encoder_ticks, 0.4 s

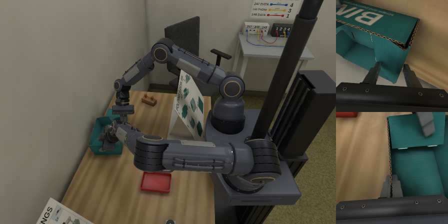R joints 11 65 -15 65 32 61 53, 580 -218 46, -1 58 -82, 100 2 1, 2. L joints -1 80 34 70 -102 32 92, 663 -88 67, 55 -30 -78, -1 93 -37, 52. Torso joints 579. Base. Camera 349 606 904, -1 -74 -67, -100 1 0
2168,2782,1880,2787,2414,2740,2649,2,2031,2958,2440,2839,888,2408,3090,52,579,0,0,2048

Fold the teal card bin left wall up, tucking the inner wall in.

2161,2811,1877,2730,2433,2737,2709,0,2042,3017,2498,2691,1056,2407,2789,52,579,0,0,2048
